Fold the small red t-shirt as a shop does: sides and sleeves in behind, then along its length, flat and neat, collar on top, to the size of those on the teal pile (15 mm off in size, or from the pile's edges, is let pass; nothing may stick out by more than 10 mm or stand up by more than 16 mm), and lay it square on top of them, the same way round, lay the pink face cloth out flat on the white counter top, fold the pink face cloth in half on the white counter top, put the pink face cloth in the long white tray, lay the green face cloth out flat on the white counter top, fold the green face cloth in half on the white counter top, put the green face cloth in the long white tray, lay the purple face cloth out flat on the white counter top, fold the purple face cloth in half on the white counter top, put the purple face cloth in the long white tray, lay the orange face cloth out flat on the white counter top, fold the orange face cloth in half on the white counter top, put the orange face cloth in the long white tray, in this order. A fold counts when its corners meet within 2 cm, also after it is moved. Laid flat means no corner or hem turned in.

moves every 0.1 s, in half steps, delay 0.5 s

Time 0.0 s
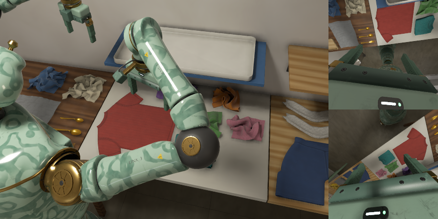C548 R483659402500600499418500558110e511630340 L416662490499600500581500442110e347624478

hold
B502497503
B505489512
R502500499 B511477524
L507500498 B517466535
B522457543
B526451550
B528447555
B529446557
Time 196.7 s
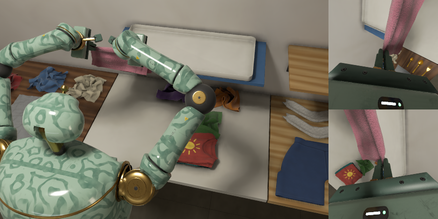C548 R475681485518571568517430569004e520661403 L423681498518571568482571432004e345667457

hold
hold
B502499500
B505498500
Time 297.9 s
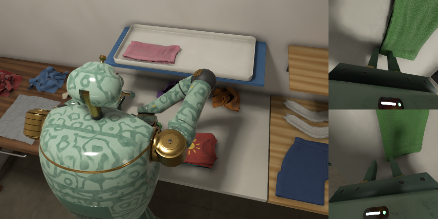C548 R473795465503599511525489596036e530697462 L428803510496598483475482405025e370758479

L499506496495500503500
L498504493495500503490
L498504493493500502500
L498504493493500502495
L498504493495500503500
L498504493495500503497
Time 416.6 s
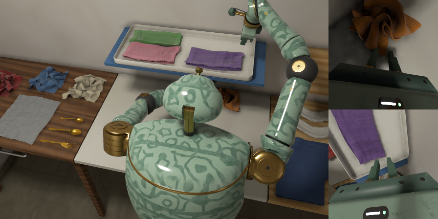C548 R576693516497592539528463589022e600657427 L557802524551582525535506407029e471738472

hold
L500500500
L499500502
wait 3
L502502499
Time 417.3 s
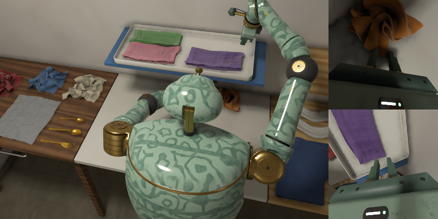C548 R576693516497592539528463589022e600658427 L558802524551582525535506407029e472738471

L506502500
L504502501500498500500
L501500504502496501494
L498500506504496501500
L499500504505498504492
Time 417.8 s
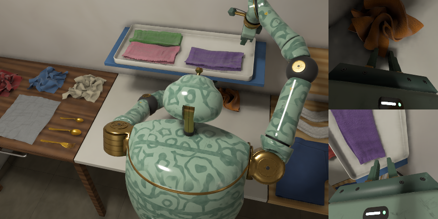C548 R576693516497592539528463589022e600658427 L558803525551582525535506407029e472738471

L497500503505498504500
L497500503504496501497
L496500505504496501500
L498500506504496501495
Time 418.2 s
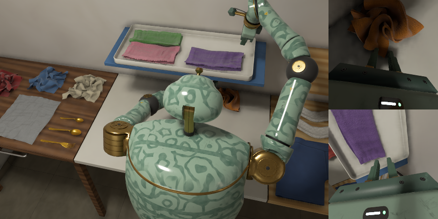C548 R576693516497592539528463589022e600658427 L559803525550582526537507407023e473738471

L499500504506496502500
L499500504506498502497
L497500503504498501500
L496500505504496501504
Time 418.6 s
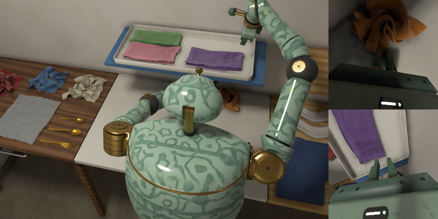C548 R576693516497592539528463589022e600658427 L558803526549582530539511408013e473738471

hold
hold
hold
L500500500500500500495
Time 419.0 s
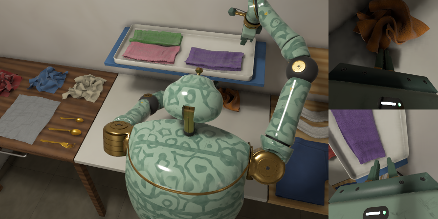C548 R576693516497592539528463589022e600658427 L558803527547581534540514410003e473738471

hold
hold
hold
hold
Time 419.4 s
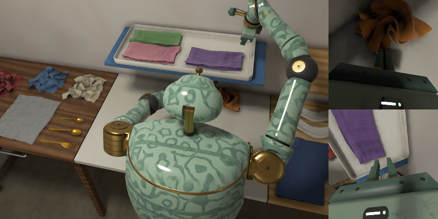C548 R576693516497592539528463589022e600658427 L558803527546581536541516410004e473738471

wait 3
L497494497
L490488493499502498500
L483482489500502494500e458492515
L475480484500502494500
L468480480500504494500
L461484476498504493500
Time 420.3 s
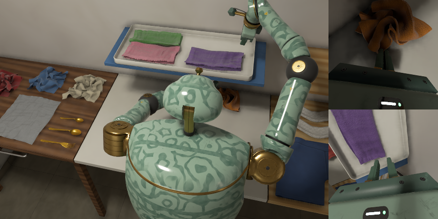C548 R576693516497592539528463589022e600658427 L557802527546581536542516410003e472738471

L460488473498502493500
L464490475499502496500
L478492483
hold
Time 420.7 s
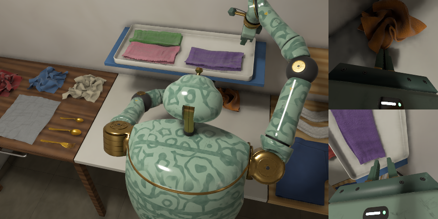C548 R576693516497592539528463589022e600658427 L553799524550579534540514410003e462737474

hold
hold
hold
hold
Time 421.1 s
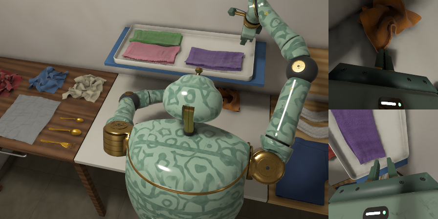C548 R576693516497592539528463589022e600658427 L546797519553578533539512409003e451737475

B498503500
B496509500
B493516500
B490523500
B487529500
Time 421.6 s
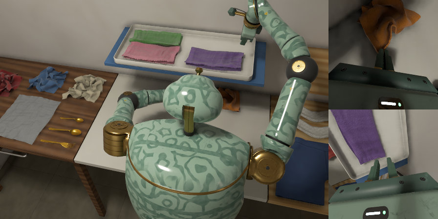C548 R576693516497592539528463589022e600658427 L546797519553578533539511409003e451737475

B484535500
B482539500
B480543500
B479547500
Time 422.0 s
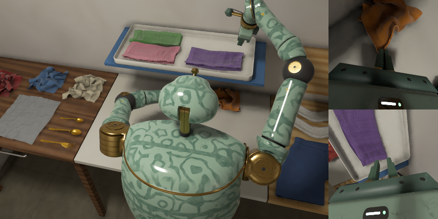C548 R570693515497592539528463589022e593658425 L539797518553578533539511409003e444737473

B477550500
B477551500
B476551500
B477551500
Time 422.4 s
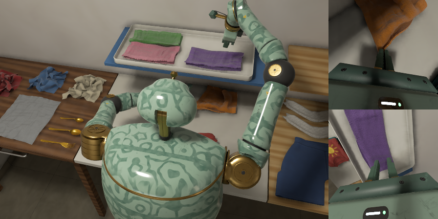C548 R553693512497592539528463589022e576658422 L522797515553578533539511409003e427737470

R501500498 B477550500
B478548500
B479545500
B481542499
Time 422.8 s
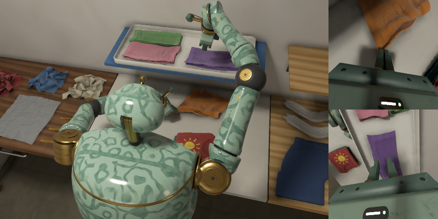C548 R529693508497592539528463589022e553657418 L499797511553578533539511409003e404737466

B483537499
B486532500
B489526501
B491519500
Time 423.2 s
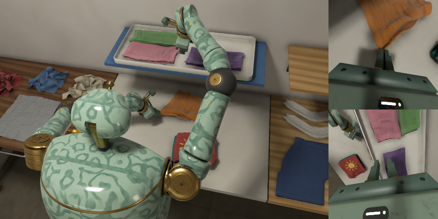C548 R507693504497592539528463589022e532658414 L477797507553578533539511409003e382737462

B494512500
B497506500
hold
hold
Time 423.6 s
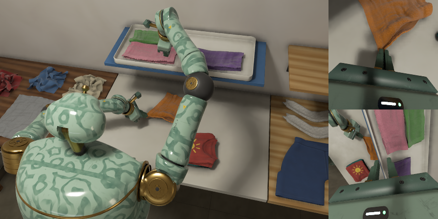C548 R492693501497592539528463589022e517657412 L462797504553578533539511409003e367737460

L500500500
hold
hold
hold
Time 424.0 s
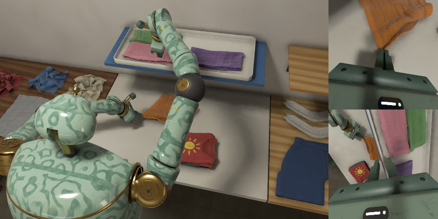C548 R489693500497592539528463589022e513657411 L459797504553578533539511409003e364737459

R507502485501498504503 L487492496500502500500
R511504470499498510504 L471486493499506502500
R515504458498498512500 L463480491501508502500
R515506457498496514500 L461478490501508502500
R515510457498496514500 L462476489501508502500
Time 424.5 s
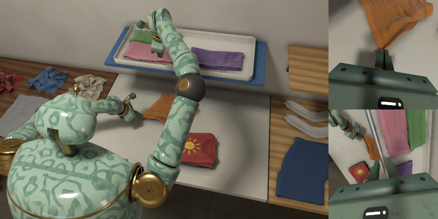C548 R489693500497592539528463589022e513657411 L459797504553578533539511409003e364737459

R515514457497496516505 L462472487499510502500
R514516454499496516500 L463466483499510502500
R516518455499496518503 L462460480501512502500
R514520452497496518500 L465456477501512504500
